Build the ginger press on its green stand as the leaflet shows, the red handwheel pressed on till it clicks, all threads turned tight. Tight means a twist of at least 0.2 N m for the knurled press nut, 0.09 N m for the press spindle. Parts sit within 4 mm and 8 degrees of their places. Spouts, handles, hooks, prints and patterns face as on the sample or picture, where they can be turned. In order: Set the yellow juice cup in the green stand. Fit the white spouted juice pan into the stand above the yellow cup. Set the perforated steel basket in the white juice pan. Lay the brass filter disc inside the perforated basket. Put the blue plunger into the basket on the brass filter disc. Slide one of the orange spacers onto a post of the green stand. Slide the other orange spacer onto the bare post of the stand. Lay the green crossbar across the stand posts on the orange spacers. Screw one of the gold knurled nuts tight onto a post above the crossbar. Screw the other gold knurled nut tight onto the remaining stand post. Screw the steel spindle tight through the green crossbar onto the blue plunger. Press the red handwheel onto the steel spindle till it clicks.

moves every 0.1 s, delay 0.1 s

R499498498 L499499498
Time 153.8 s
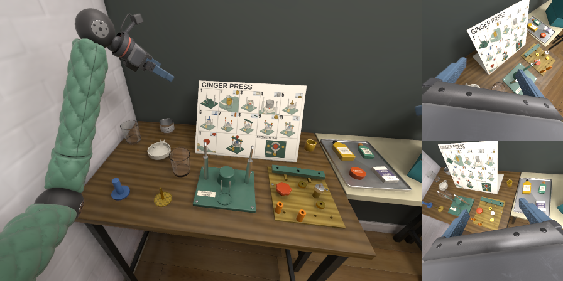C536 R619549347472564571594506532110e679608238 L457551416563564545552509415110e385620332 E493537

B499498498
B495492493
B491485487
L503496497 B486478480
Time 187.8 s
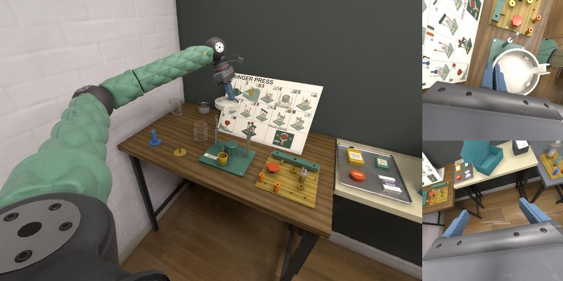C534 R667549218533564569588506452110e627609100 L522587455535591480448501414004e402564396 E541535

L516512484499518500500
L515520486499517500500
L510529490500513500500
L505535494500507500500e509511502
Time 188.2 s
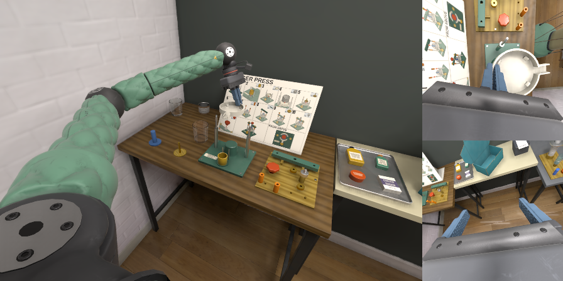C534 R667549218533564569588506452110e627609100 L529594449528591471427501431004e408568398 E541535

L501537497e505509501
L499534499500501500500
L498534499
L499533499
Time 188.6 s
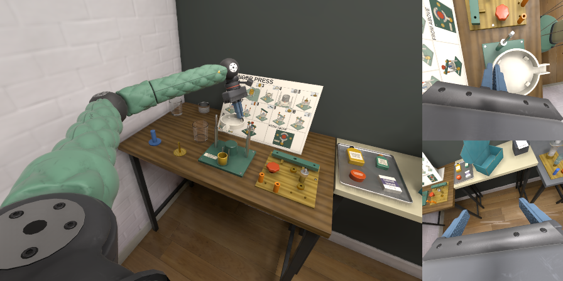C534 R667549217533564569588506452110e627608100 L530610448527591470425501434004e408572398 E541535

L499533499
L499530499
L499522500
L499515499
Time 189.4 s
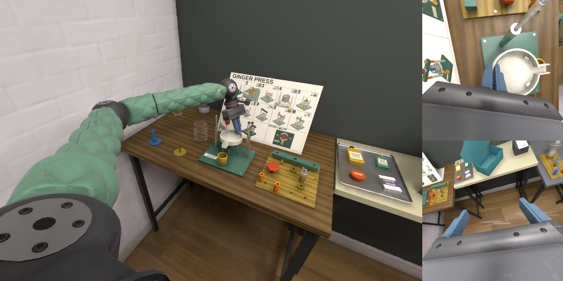C534 R667549217533564569588506452110e627608100 L530628448527591470425501434004e408577397 E541535

hold
L499499500
L499500500
L500501499
L500502499500499500500
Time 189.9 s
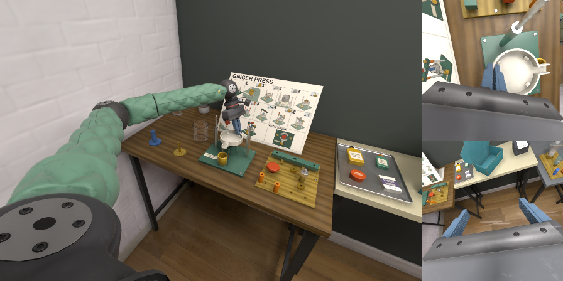C534 R667549217533564569588506452110e627608100 L530629449527591470425501434004e408577397 E541535

L499503499
L498503499
L499503499
L499502500
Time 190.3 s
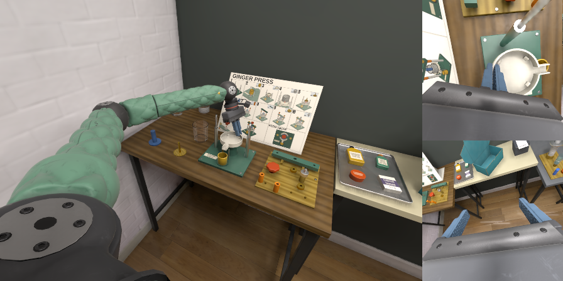C534 R667549217533564569588506452110e627608100 L530631448528591470425501434004e408578397 E541535

L499502500
L499503499
L500503499
L499503499
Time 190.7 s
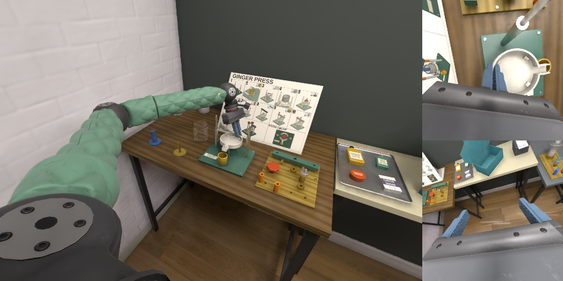C534 R667549217533564569588506452110e627608100 L530633448528591470425501434004e408579397 E541535

L499502499
L499501499
hold
hold
L499500499500500499510
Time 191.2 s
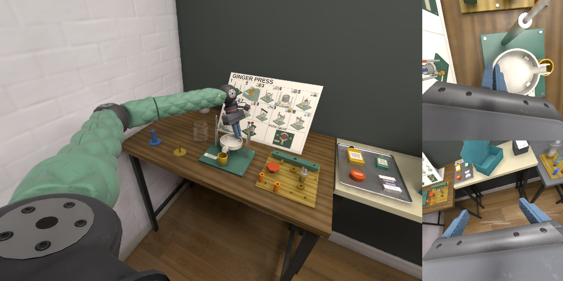C534 R667549217533564569588506452110e627608100 L530634449528591470425501434004e408579397 E541535

hold
hold
hold
hold
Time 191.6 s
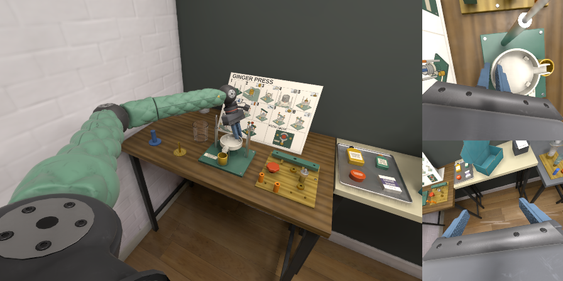C534 R667549218533564569588506452110e627608100 L530634449528591470425501434014e408580397 E541535

hold
L499492500
L499486500
L499484500
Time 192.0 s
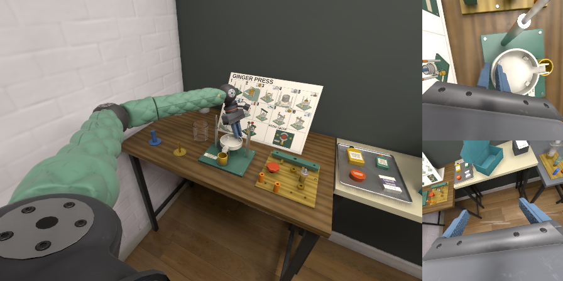C534 R667549218533564569588506452110e627608100 L530632449528591470425501434014e408579396 E541535

L499487499
L499491499
L499494500
L499496500
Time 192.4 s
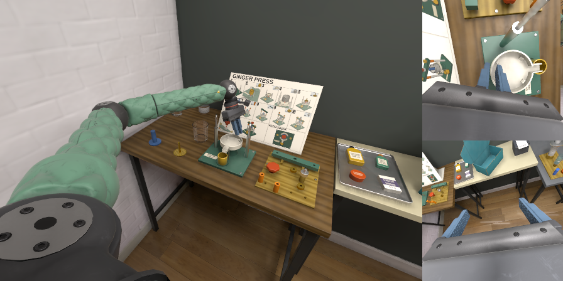C534 R667549218533564569588506452110e627608100 L530628449528591470425501434014e408578397 E541535

hold
hold
L499491500500498499540
L500484500500495498540
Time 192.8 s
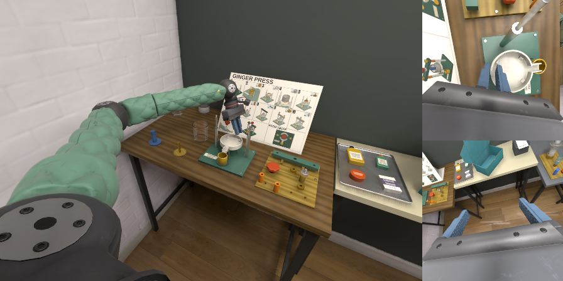C534 R667549218533564569588506452110e627608100 L530627449529591470426502433018e407577397 E541535

L499475502500490497540
L498470505500486495540
L496469511501484494540e488490497
L494473515501483494523
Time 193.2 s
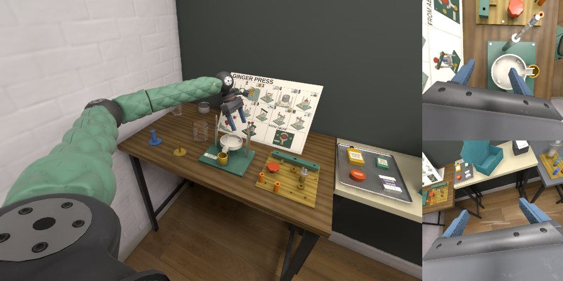C534 R667549217533564569588506452110e627608100 L529616452540589477440506420094e401574395 E541535

L492480521501483493500
L489487526500483493500
L486493531500483493500
L484499535501483494500
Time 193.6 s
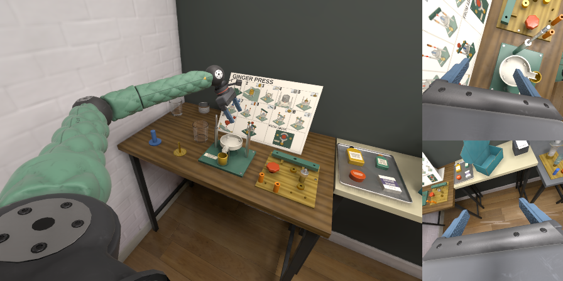C534 R667549218533564569588506452110e628608100 L525610463553584490464511408098e395572393 E541535

L482505538501483494500
L481507540501483493500
L480507541501483493500
L479508541501483494500
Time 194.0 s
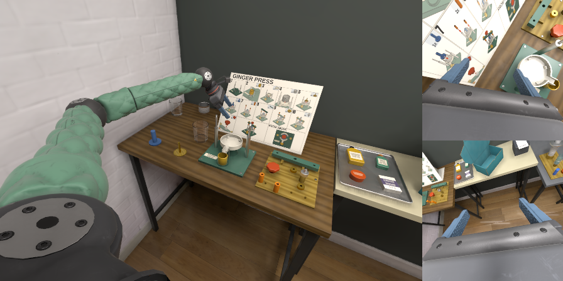C534 R667549218533564569588506452110e628608100 L517613481561579505490514402098e392573391 E541535

L480507541501483494500
L479508541501482494500e503504501
L479507541501482493500e503502501
L479506541502483493500
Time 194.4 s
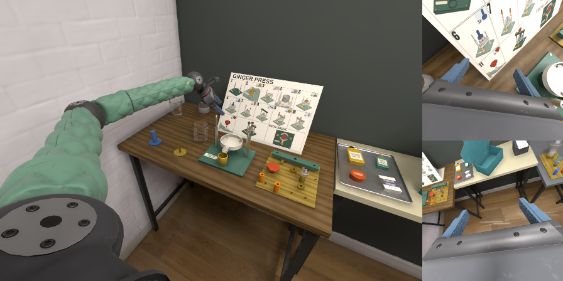C534 R667549218533564569588506452110e628608100 L509617499565573522516515402098e391574390 E541535

L479507542502482494500
L480507541501482494500
L479507541501483494500
L478507541501483494500
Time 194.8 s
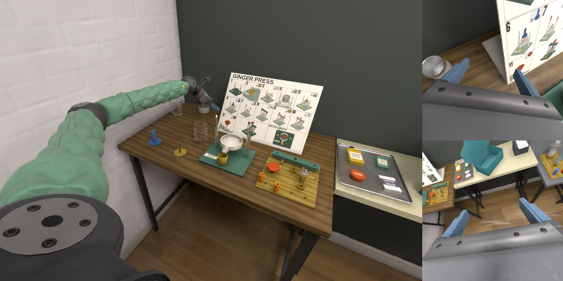C534 R667549218533564569588506452110e628608100 L499621518563566539542513410098e394577391 E541535

L479508540501482494500
L479508541501482494500
L478507541501482494500
L478507541501482494500
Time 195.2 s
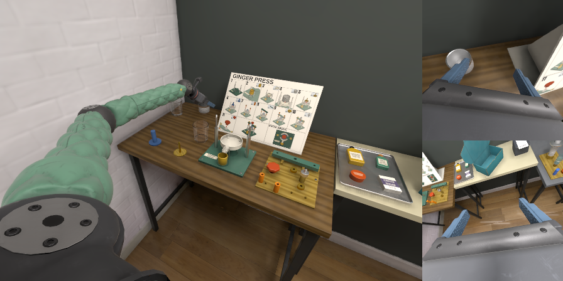C534 R667549218533564569588506452110e628608100 L490625536557561555565508424098e400580393 E541535

L479508540501482494500
L483510536501483494500
L488512529501485495500
L493513522501487496500
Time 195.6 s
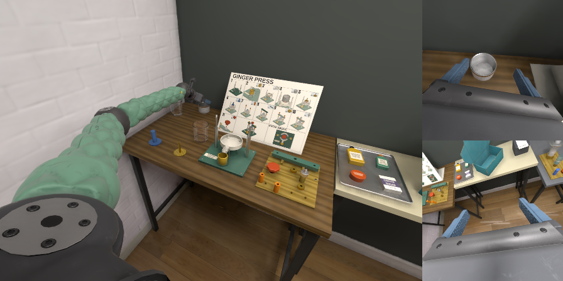C535 R667549218533564569588506452110e628608099 L482630552547555569582502443098e411583396 E541535

L499510513501491497500
L502506506501494498500
L501503502
L501502500500498500500
